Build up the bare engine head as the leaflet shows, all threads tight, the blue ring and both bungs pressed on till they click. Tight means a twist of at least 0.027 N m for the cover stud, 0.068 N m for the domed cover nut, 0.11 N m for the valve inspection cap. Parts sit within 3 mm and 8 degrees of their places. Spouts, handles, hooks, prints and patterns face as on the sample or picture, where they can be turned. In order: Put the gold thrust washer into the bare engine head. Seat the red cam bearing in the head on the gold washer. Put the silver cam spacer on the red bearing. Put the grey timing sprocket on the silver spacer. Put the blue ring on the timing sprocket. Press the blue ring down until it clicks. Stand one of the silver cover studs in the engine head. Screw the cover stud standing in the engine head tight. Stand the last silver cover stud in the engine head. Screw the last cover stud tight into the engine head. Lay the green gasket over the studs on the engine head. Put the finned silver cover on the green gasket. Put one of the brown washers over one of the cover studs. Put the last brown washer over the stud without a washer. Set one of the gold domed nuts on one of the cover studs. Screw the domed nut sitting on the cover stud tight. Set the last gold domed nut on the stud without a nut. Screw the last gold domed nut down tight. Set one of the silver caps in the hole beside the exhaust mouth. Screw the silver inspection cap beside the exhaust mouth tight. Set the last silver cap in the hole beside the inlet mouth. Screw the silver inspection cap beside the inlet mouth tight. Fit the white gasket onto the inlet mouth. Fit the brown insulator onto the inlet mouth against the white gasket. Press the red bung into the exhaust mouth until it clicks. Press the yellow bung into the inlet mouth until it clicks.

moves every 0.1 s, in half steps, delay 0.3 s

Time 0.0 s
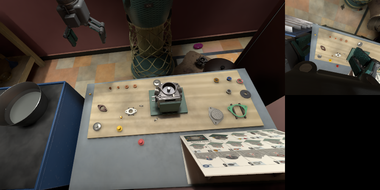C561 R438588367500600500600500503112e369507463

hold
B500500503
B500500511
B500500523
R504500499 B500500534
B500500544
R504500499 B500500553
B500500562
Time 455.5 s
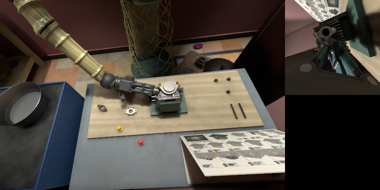C561 R496642336596501470518579559012e382544394

hold
hold
hold
hold
R499498502496500501500
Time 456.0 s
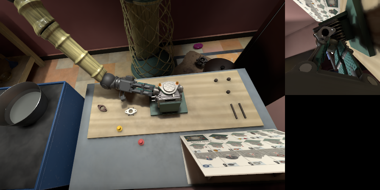C561 R496642336596500470518578560026e383544394

R499498502477500508500
R502500501456500516500
R502500501431500523500
R502498501410500528500
R499498502402500529500
R499500502399500530500
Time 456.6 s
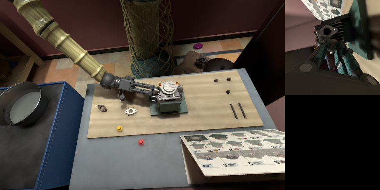C561 R496642337596501470513588545026e382545395

R500498500399500530500
R502498501401500531500
R501500502401500531500
R501500502399500530500
R500500500399500530500
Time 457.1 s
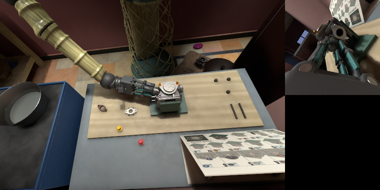C561 R496642336595501470487590459026e377549398

R500498500401500531500
R499500502400500533500
R501498502399500532500
R502498501399498530500
R502498501401498531500
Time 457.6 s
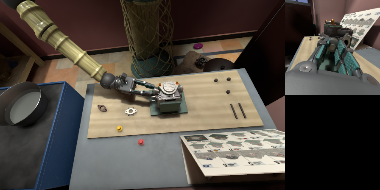C561 R496642336595500470470514405026e373554401

R500500500408500529500
R500500500427500522500
R499500502449500516500
R502498501475500507500
hold
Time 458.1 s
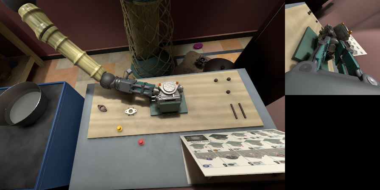C561 R496642336596501471481426435026e370558404

hold
hold
R499500502500500500483
hold
hold
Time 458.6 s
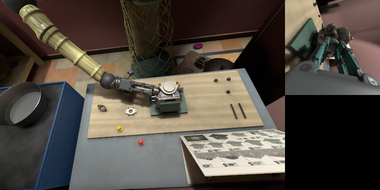C561 R496642336596501471486412454026e369559405

hold
hold
R502500501500500500496
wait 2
R502500501521500494500
R502500501546500487500
R502500501569500479500
R502500501587500474500
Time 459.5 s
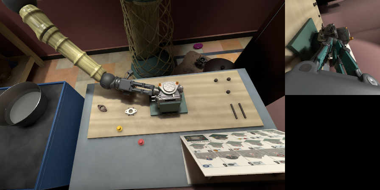C561 R496642336596500471486412455012e369559405

R502500501596500470504
R502500501598500471500
R502500501598500471500
R502500501598500471500
R502500501598500471500
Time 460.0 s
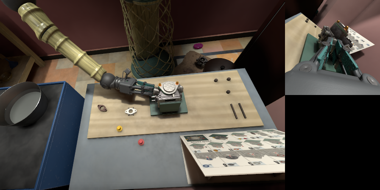C561 R496642336595500470472463411012e371556402

R502500501598500471500
R502500501599500469500
R502500501599500469500
R502500501599500469500
R502500501598498471500
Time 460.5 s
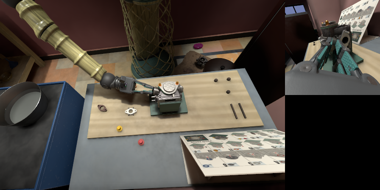C561 R496642336595501470475556421012e375551399

R502500501598498471500
R502500501598500471500
R502500501598500471500
R502500501596500470500
R502500501578500477500
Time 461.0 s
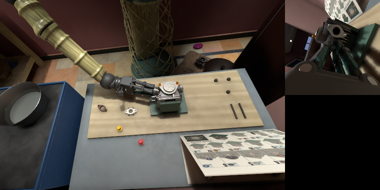C561 R496642336596500471499600500012e380547396

R502500501557500484500
R502500501532500491500
hold
hold
R502500501502500501514
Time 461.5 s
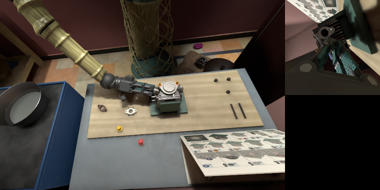C561 R496642336596501470521570568014e383544394

hold
R502500501500500500500
hold
R499498502
R490498505
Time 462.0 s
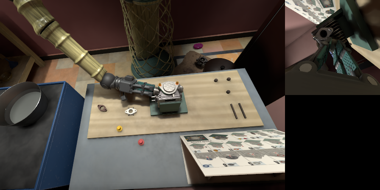C561 R496642336596501471522566572025e383543394

R481498507
R486498506
hold
hold
hold
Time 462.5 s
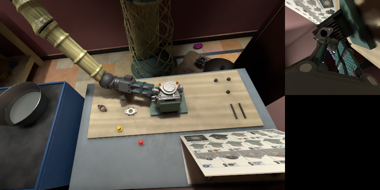C561 R494642337596501470522566572028e382543395

R496500501498500508540
R487500500492498519540
R480498496488496534540
R473498494484496545531
R468496488482492553500
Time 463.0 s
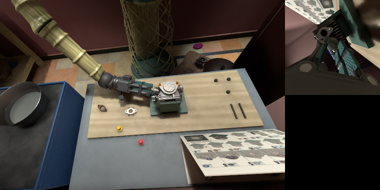C561 R493642337596502471520567571029e381542395

R467498484481488557500
R471498477480486559500
R474500476483484557500
R474500474485480556500
R476502474488478555500
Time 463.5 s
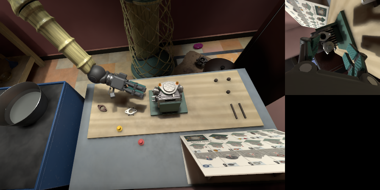C561 R485642335589537474485579560077e380524399

R478506475488476553500e635410474
R481508473491476550500e643428474
R482510476495476546500
R485514479497476545500
R487516480498474543500
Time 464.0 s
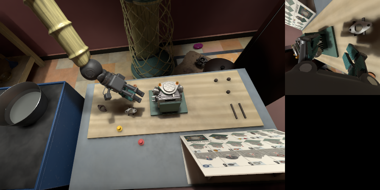C561 R477642328565573480438566542077e406498394

R489518480500472542500
R489522482502472542500
R488526484503470545500
R490528485507468546500
R495526490507472540500
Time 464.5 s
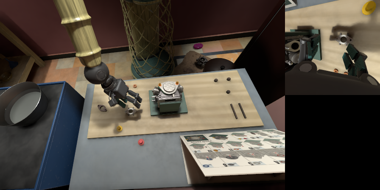C561 R472646321535593489409537521077e447488389

R499522496506480529500
R498514499504488516500e569534506
R500506500502496507500e536518505
hold
hold
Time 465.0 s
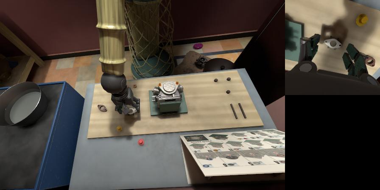C561 R469652318502600499400502497077e485498389

hold
R499506502
R499512502
R499522502
R502526501
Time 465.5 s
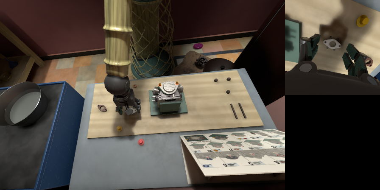C561 R469652318499600500400499495077e490500390

R502524501
R502514501
R499506502
hold
hold
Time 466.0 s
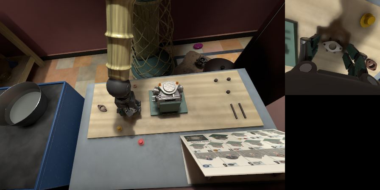C561 R469658318499600500400499495077e489504388

hold
R502500501500500500481
hold
hold
hold
R499496502500500500497
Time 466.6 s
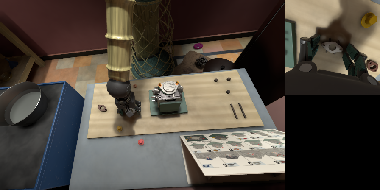C561 R469659318499600500400499495074e489505388

R499492502501500498500
R502484501500500492496
R506474500502502480509
R510468501503504463500e391464488
R515466500503504449500e375474486
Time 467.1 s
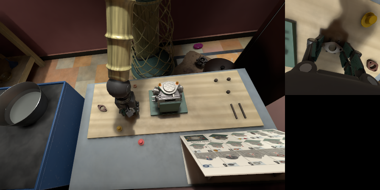C561 R469658318500600500400500495058e489504388

R520466497503504440500e364490487
R525470499506504439500e352508487
R531472501506504439500
R533472501506504437500
R534474506507504435500
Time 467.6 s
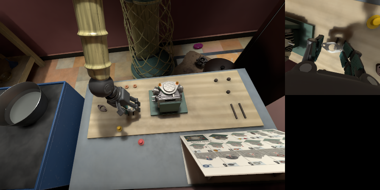C561 R472651318535594502406535498059e463497385

R533478508507504435500
R534482510506504437500
R535484515507502435500
R535486517506502437500e413612499
R531490515508502440500e437608500
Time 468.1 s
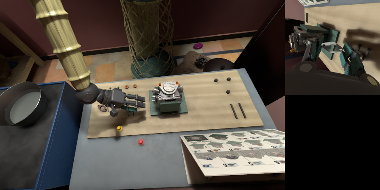C561 R481644319580560505439579505059e426509383

R524490511507502448500e463594499
R518494510505502464500e480570498
R512496508502502478500e492544498
hold
hold
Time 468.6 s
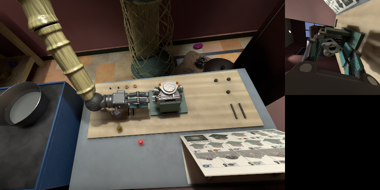C561 R490641323599511505489599511059e408535383

hold
hold
hold
R504498501
R506498502
R510500501
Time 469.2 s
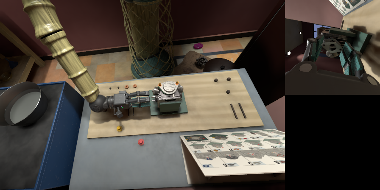C561 R491641323600501505499599513059e407540383

R512500502
R512498502
R512498502498500499500
R510498501
R506498500
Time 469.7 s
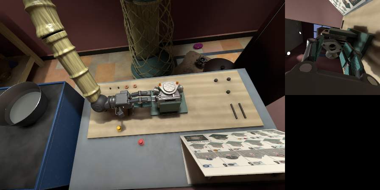C561 R493641323600501505498599513059e408540382

R504498501
hold
hold
hold
R506500500
R510500501
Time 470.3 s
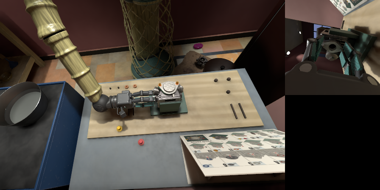C561 R495641323600501505499599512059e408540382

R512498502
R512498502
hold
hold
hold
R501500502500500500513
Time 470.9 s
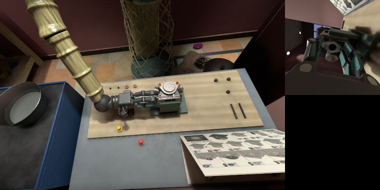C561 R497640323600501505499599512059e409540382

hold
hold
hold
R500498500
R496498501
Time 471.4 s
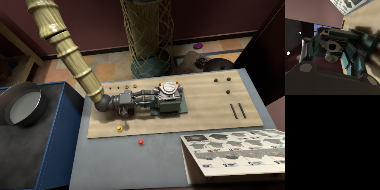C561 R497641324600501505499599512072e410540381

R494498500
hold
hold
hold
R494500500500500500507
R483500501498500501500
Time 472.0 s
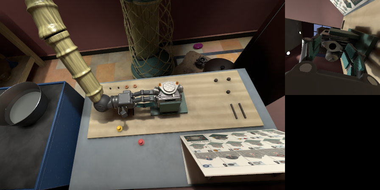C561 R496641323600501505499599512072e409540382

R471500500488498507500
R461498499475498513500
R456500501463496520500
R457498504451494525500
R457498504445490530500
R455498503445486532500
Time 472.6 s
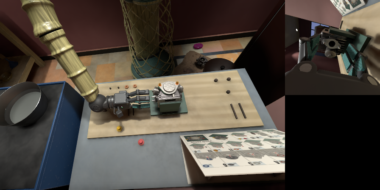C561 R490641323600506505494600502079e406538383

R455498503445484530500
R455498503447480530500
R455500503449476531500
R455500503449474531500
R455502503452472529500
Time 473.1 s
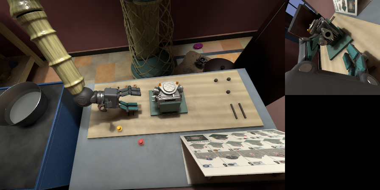C561 R478641324594534505472584453079e399524388

R456502501454468530500
R456504501457466531500
R456504501459464532500
R455506503459460532500
R455508503461458532500
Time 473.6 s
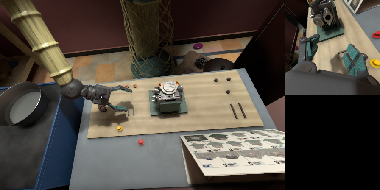C561 R465641324579561504471543415079e397511393

R456510501466456531500
R458512500469454533500
R458514500471454533500
R458514502474452532500
R456516501476450532500
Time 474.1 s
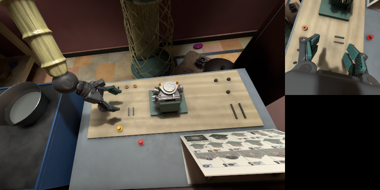C561 R452643325557582503501503400079e402501395

R458516500480448532500
R458518500484446533500
R461520499486448533500
R463520499488448532500
R466520502493452531500
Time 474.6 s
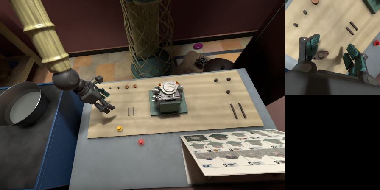C561 R440648325530595502548487413079e413494393

R474516503497464524500
R485510500497476516500
R493506502
hold
hold
